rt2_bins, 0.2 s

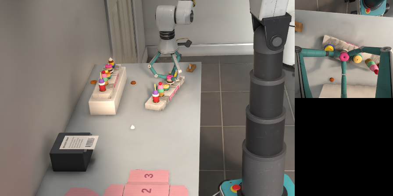R 290 -315 25, 0 0 -100, 66 75 0, 24, tips 0 -18 167, 16 9 167, -16 9 166. Base. Camera 589 1445 964, -10 -87 -49, -99 15 -8

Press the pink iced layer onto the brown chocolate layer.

0 128 128 125 128 128 128 243 128 131 127 125 127 126 131 126 128 128 128 128
